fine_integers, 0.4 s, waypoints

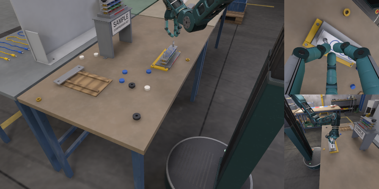R 407 -344 940, -24 11 -97, -7 99 13, 8, tips 0 -11 153, 10 6 153, -12 7 153. Base. Camera 62 763 1442, 35 -68 -65, -89 -45 -2
40663,-34401,93988,1287,-28988,-1746,805,0,-1082,15258,1034,597,15281,-1231,711,15298,0,0,0

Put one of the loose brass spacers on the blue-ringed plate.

41155,-34464,94053,1367,-29010,-1727,0,0,-448,15243,423,233,15283,-455,252,15290,4,0,0
